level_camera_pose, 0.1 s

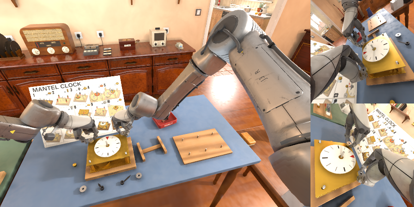R -150 539 476, -4 100 1, -86 -4 51, 8, tips 16 33 134, 17 67 135, 7 47 69, -11 45 61. L -288 539 438, 2 100 3, -83 3 -55, 8, tips 16 -33 134, 17 -67 135, 7 -48 68, -11 -45 61. Base. Camera 638, 0 61 79, 100 0 0
R462635369496600501414496551008t500500500i500500500m500500500r500500500 L428635359502600503417503445008t500500500i500500500m500500500r500500500 B500500500

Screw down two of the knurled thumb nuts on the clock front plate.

R462635369498600503450496586000t501517495i502483495m500501499r500501500 L428635359503600500400503494000t501482495i502514495r500499499
